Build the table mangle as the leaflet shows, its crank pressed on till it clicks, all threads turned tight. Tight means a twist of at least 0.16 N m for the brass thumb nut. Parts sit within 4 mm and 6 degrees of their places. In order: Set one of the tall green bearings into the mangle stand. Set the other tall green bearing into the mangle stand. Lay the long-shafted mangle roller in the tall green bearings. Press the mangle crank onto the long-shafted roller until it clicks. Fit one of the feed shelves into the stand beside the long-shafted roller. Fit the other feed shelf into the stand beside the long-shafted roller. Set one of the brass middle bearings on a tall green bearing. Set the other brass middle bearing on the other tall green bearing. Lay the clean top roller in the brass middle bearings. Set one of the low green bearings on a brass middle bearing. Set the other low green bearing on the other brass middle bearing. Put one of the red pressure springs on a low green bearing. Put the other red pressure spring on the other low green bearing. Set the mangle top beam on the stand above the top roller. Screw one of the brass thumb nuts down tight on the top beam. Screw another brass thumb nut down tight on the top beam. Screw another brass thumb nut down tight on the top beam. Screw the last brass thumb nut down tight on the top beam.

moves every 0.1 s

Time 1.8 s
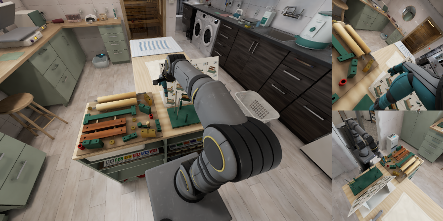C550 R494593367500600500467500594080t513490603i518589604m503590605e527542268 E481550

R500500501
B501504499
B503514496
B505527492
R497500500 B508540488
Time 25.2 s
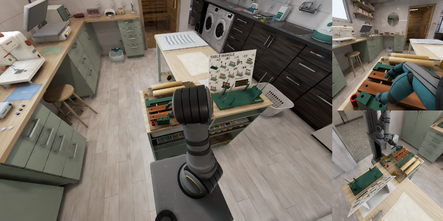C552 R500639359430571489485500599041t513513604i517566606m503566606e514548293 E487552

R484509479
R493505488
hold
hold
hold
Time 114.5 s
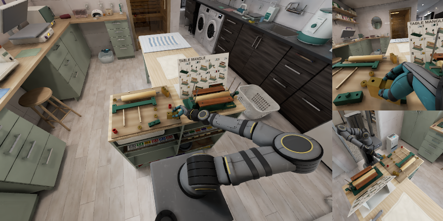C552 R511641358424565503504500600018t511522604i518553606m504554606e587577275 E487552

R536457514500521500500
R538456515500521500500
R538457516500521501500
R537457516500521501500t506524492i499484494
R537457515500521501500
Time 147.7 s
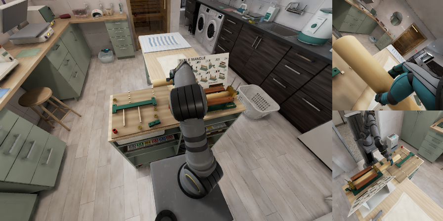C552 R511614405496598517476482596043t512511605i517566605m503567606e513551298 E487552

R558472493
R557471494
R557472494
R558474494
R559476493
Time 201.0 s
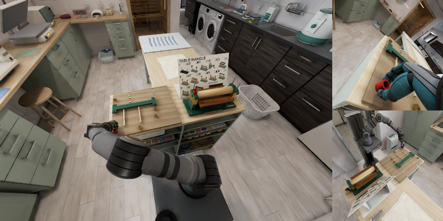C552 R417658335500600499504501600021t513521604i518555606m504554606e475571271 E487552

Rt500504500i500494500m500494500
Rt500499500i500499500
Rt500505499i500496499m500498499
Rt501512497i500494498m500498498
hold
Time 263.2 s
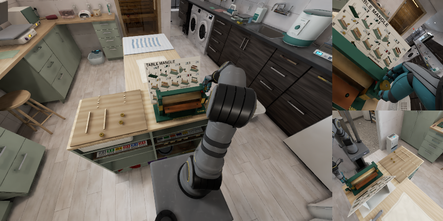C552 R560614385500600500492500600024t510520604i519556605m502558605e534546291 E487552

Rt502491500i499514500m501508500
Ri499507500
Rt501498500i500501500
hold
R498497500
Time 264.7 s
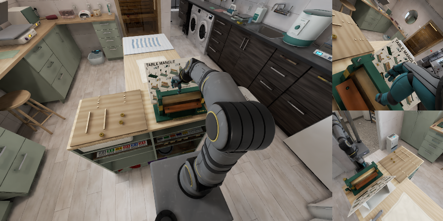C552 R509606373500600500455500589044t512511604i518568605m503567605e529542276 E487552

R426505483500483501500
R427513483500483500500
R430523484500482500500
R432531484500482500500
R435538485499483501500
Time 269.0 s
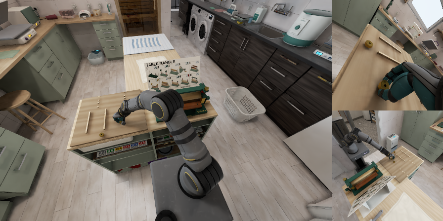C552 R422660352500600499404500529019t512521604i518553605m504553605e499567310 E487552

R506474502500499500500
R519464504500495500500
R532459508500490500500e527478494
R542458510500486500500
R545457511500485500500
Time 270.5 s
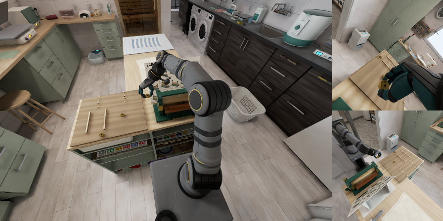C552 R471610364500600500403500474019t513521604i518553605m503553605e527551303 E487552

R548489512499490499500
R538501510500492500500
R523507506
R511507502500498500500
hold
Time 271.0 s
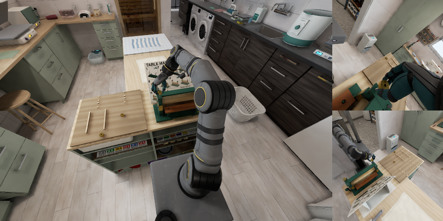C552 R489607368500600500408500462019t513522604i518554605m503553605e531553306 E487552

R500501500
hold
hold
Rt500514497i499490497
hold
R500500500
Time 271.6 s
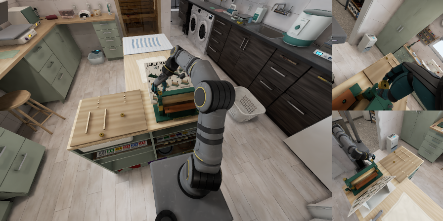C552 R489608368500600500408500462019t513522604i518554605m503553605e531553306 E487552

hold
hold
R500499500
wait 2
R500501500
R500503501500499499500
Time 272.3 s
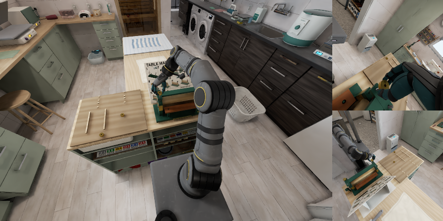C552 R489608368500600500408500462019t512522604i518554605m503553605e531553306 E487552

R499504501
R499505501499499499500
R500505501
R501506501
R501505501
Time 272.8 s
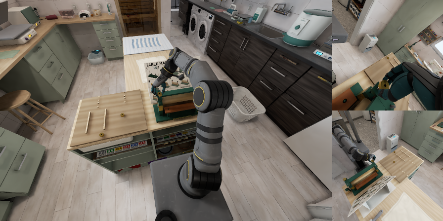C552 R488611369501600499408501461019t512522604i518554605m503553605e531554307 E487552

R500505500
R500505500
R500506500
R501505500
hold
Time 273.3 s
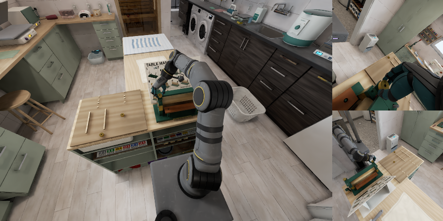C552 R488613369501600499408501461019t512521604i518553605m503553605e531555308 E487552

Rt502514496m500497499
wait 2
R500500500t501507499i500495499m500498500
Rt500500501i500499500m501500500
R499500501t500499500i500501500m500501500
Rt500499500i500502500m500502500
R498500502t500499500i500503500m500503500
R496500504t500498500i500503500m500503500
R490500509501501501500t500497500i500503500m500503500
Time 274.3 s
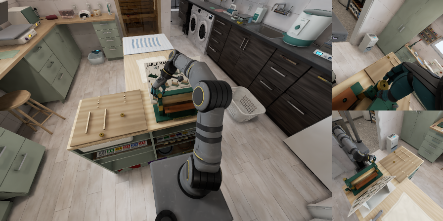C552 R487613369501600499408501461025t512518605i518557606m503556605e530555308 E487552

R488501509t500497499
R497501489501501501500
R512500469t500500499i500502500m500502500
R527499473t501502500
R530499493t505507500
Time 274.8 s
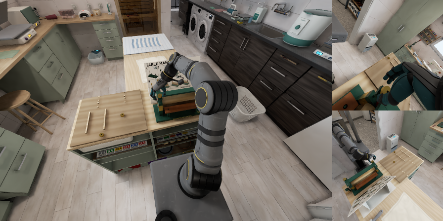C552 R489613364500600501408500462032t511514604i518559606m503559605e531551303 E487552

R515500525
R495500542t501503500
R477501532
R473502510i498495499m499492498
R487500477i498493499m500498499
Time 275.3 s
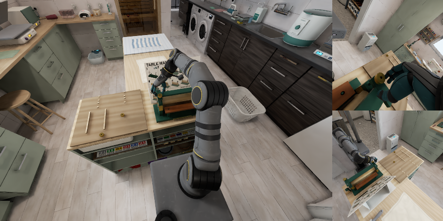C552 R487614373500600500408500462029t513519604i518561606m503560605e530558311 E487552

R506499459i499498500
R525499470
R529499493t506506500
R515499525
R495501542
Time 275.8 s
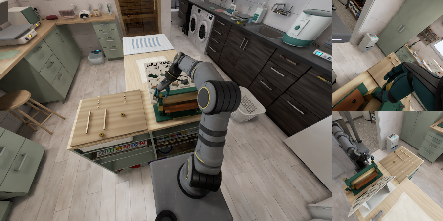C552 R493613367500600500408500462030t513519604i517559606m504564606e533552305 E487552

R477501532
R473502510m499492499
R486500477i499494499m500498500
R506499459i500499499
R525499470
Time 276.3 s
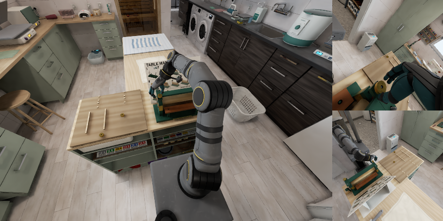C552 R487614367501600501408501462033t507513604i517559605m503559605e531553305 E487552

R529499493
R515500525
R495501542
R477501532
R473502510m499492498
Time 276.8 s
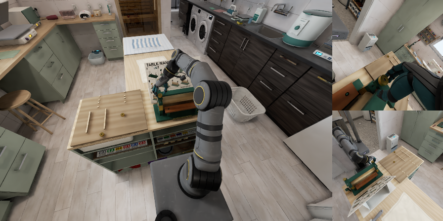C552 R490613374500600500408500461031t513519604i518565605m504561606e532558312 E487552

R486500477i499494500
R506499459i500498500m500499500
R525499470m500501500
R529499493
R515500525
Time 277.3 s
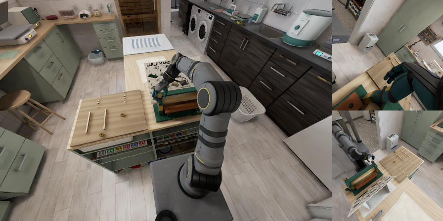C552 R492613364500600501408501462028t512518604i518559605m503560605e532551303 E487552

R495501542i500501500
R477501532m499496499
R473502510m499491499
R486500477i499493499m500497500
R506499459i500498500m500499500
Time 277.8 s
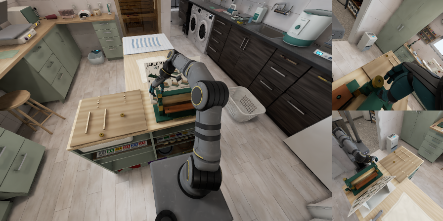C552 R485614371500600500408500462028t512519604i518560605m503559605e530556309 E487552

R525499470
R529499493m500501500e505494490
R515500525
R494500542
R477501532
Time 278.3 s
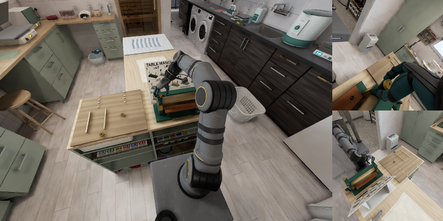C552 R492613368500600500408500461032t513519604i518560605m504567607e532555309 E487552

R473502510m500492498
R487501477i498494499m500497499
R507499459i499498500m500499500
R525499470i499500500
R529499493i500501500
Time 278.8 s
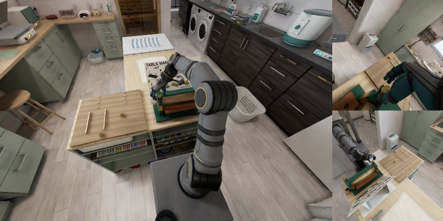C552 R489614364500600501408501462030t511516605i517559605m503559605e531551303 E487552

R515499525
R495500542
R477501532
R473502510i499495500m499491498
R486501477i499494499m500498499
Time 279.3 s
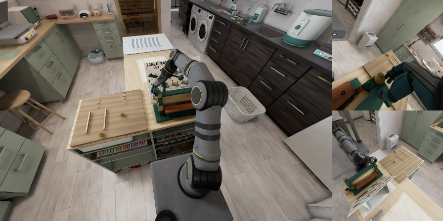C552 R487614373500600500408500462029t513519604i518561605m503560605e530558311 E487552

R506499459i500498500
R525499470m500501500
R529499493
R515500525
R495501542
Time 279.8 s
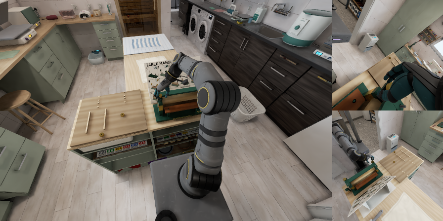C552 R493614366500600500408500462030t513519604i518559605m504564606e532552305 E487552

R477501532
R473502510m499491499
R486500478i499494499m500497500
R506499459m500499500
R525499470i500499500m500501500
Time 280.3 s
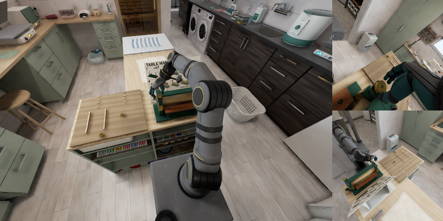C552 R487614367501600501408501462033t507513605i518559605m503559605e531553305 E487552

R529499492i500501500
R515499525i500501500
R495500542
R477501532
R473502510m500491498
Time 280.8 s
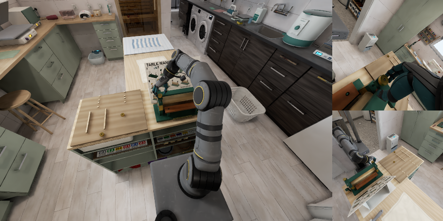C552 R490614373500600500408500462031t513519604i518565606m503562606e531558312 E487552

R486501477i499493499m500497499
R506499459i500498500m500499500
R525499470
R529499493
R515500525
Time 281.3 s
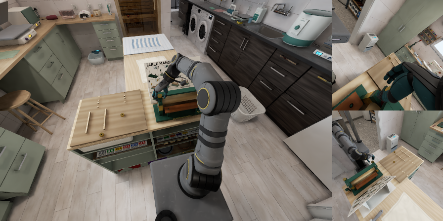C552 R492614364500600501408501462028t512518604i518559605m503559605e532551303 E487552

R497500541
R487500526
R490501502m499491498
R496500488i498492499m500498499
R499499490i499494499
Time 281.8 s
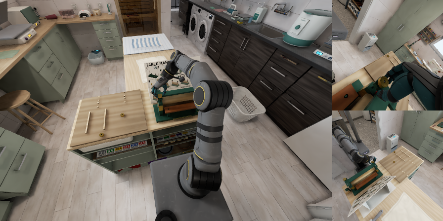C552 R489614370500600500408500462028t513519604i518561606m503559605e531555308 E487552

Ri500495499m500501500
hold
hold
R490500507
R483500509i500498500
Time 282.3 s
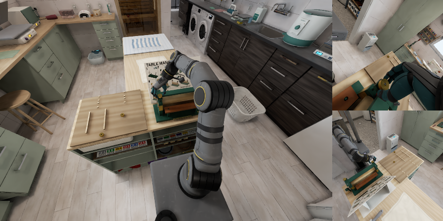C552 R488614370500600500407500462027t513519604i518558605m503560605e531555308 E487552

R491501491i500499500
R509500470i500502500
R525499472t501502500i500503500
R529499492t506506500
R515500524t502503500
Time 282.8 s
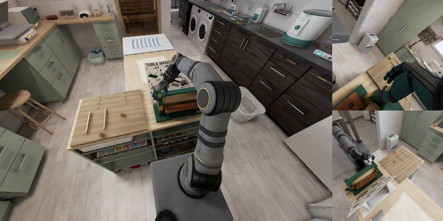C552 R492614364500600501408501462029t512518605i518559605m503560605e532551303 E487552

R495501542
R477501532
R473502510i499495500m500491499
R486501477i499493500m500497500
R506499459i500498500m500499500
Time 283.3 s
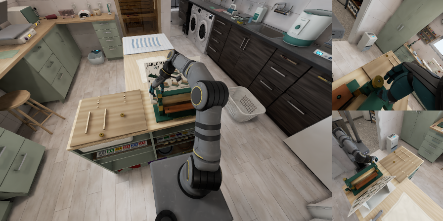C552 R485614371500600500408500462028t512519605i518560605m503559605e530556309 E487552

R525499470m500501500
R529499493i500501500
R515500525
R495500542
R477501532m499496499
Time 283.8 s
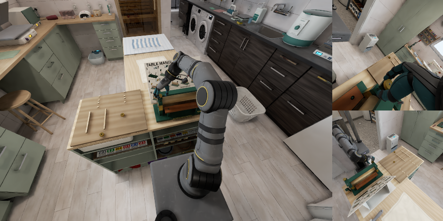C552 R492614370500600499408500461033t513519605i520561606m505568607e532555310 E487552

R471501512m499490498
R486501479i498493499m500496499e494484480
R504499461i499498500m500499500
R514498478
R511498504
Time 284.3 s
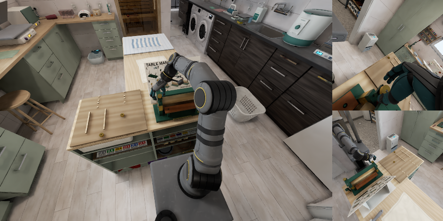C552 R487614365501600501408501462033t507513605i518559605m504559605e531552303 E487552

R505499517t504505499
R502501513t501502500
hold
Rt499499500
hold
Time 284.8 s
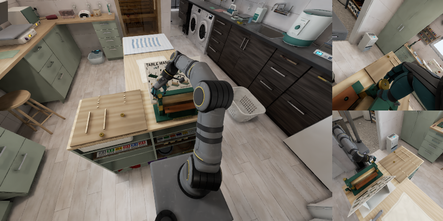C552 R489614369500600500408500462027t513519604i517559606m504559605e531554307 E487552

Rt500503500i500496500m500497500
Rt500505500i500494500m500495500
Ri500493500
Rt500505500i500499499m500495500
Rt500505499i500494498m500499499
Rt501515495i500488496m500496498
Rt502523491i500482494m500493496
hold
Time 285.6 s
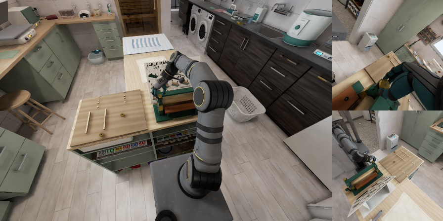C552 R489614369500600500408500462018t514524604i519556605m503555605e531554307 E487552

R501499501500501500500t502522492i499482494m500492497
R501499501500508500500t501524491i498481493m501491497
R501499501500516500500
R501499501500521500500i498481493
R501499501500523500500t503524490
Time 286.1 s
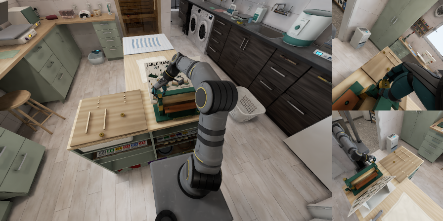C552 R489614369501600500403500477018t511524604i518555605m504556605e531552304 E487552

R501499502500523500500
R501499502501523500500
R502499503501524500500t508525491m500489496
R502499503501523500500
R502499503500519500500t511525491
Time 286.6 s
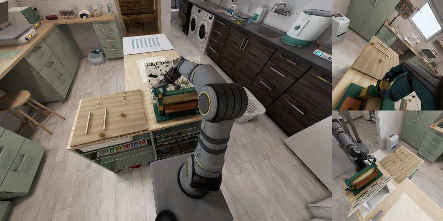C552 R489614369501600500401501515017t507525604i520554605m504556605e531547295 E487552

R502499504500514500500
R502499504500510500500t512524490
R502499504500509500500
R502499504501509500500t513525490
R502499504501509500500
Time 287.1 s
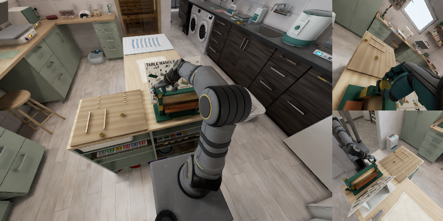C552 R489614369500600500404500529017t508525604i520554605m504556605e530545292 E487552

R502499504501509500500t514525489
R502499504500509500500
R502499504500509500500
R502499504500509500500t513525489i497482493m500489495
R501500502500498500500
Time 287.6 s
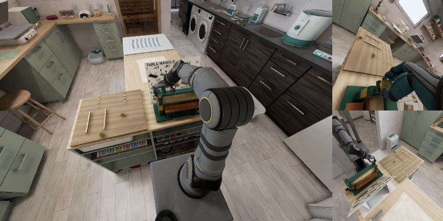C552 R489614369500600500408500539017t509525604i520553605m503556605e529544289 E487552

hold
Rt514525489
hold
hold
R501500501500500500500
hold
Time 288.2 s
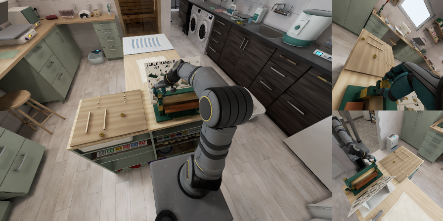C552 R489614368500600499406501534017t512525604i520553605m503556605e530545290 E487552

hold
hold
R501500501500500500500
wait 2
Rt513526489
Rt510519493i498487495m501492497
Rt503505499i499496499m500498499
Rt500499500i500501500m500501500
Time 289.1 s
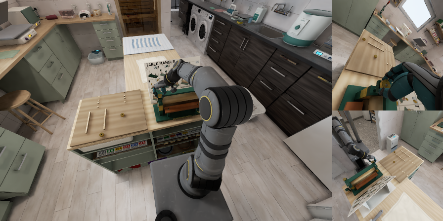C552 R489614368500600500405501532018t512524604i520554605m503556605e530545290 E487552

Rt500499500i500501500m500501500
Rt500498500i500502500m500502500
Rt500498500i500502500m500502500
Rt501493500i499507500m500506500
Rt501489500i499513500m500511500
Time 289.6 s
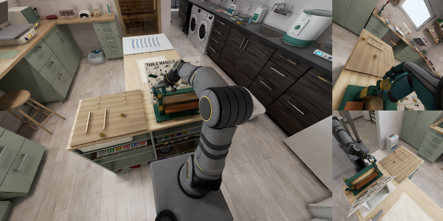C552 R489614368500600500406501533029t512519604i520559605m503561605e530545290 E487552

Ri498513499m500508500
Ri498507500m501504500
Ri499501500
Rt500499500
R499497500500501500500
R494488501500503500500
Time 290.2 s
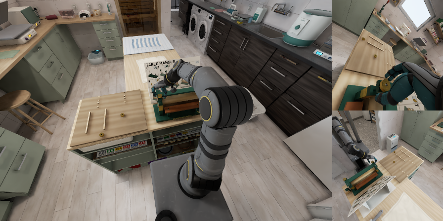C552 R489614368500600499406501533044t513511604i518568605m504568605e529545289 E487552

R484480501500504500500
R464482501500506500500
R445493501500508500500
R436513500500512500500
R435529500501514501500
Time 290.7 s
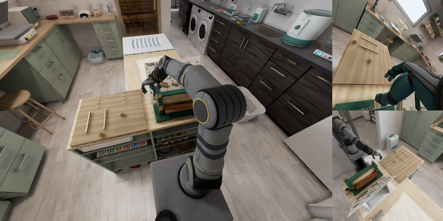C552 R471610369501600499410501544044t513511604i518568605m504568605e526545290 E487552

R438539500501514501500
R439544500501513501500
R440546499501513500500
R440547499501513500500
R441546499501512501500
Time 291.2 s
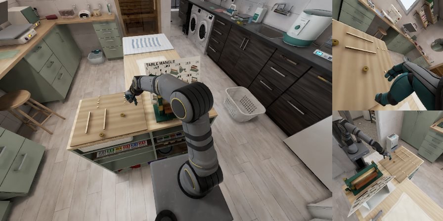C552 R443629368501600499421501562044t513511604i518568605m504568605e512552299 E487552

R443545500501512501500
R450541500501511501500
R459536500501509500500
R474533500501506500500
R486530501
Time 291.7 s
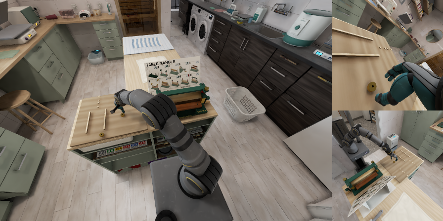C552 R422648368500600500432500573044t513511604i518568605m504568605e492566302 E487552

R496522501
R499512501
R501504500
hold
hold
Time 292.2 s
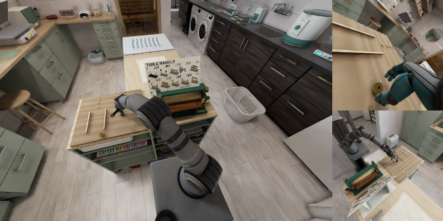C552 R420654368500600500432500574044t513511604i518568605m504568605e489569302 E487552

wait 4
R502499501
hold
hold
hold
R500506500t500503500i500497500m500497500
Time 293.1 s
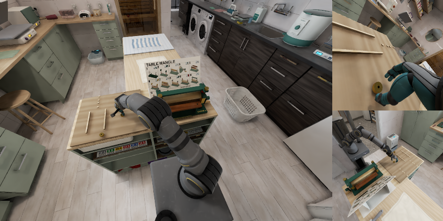C552 R420654368500600500432500574044t513511604i518568605m504568605e489569302 E487552

R500513499500499500500t500505500i500495500m500495500
R500517499i500495500m500495500
R501515500t500505500i500495500m500495500
R501509500t500504500i500495500m500495500
Rt500504500i500495500m500495500
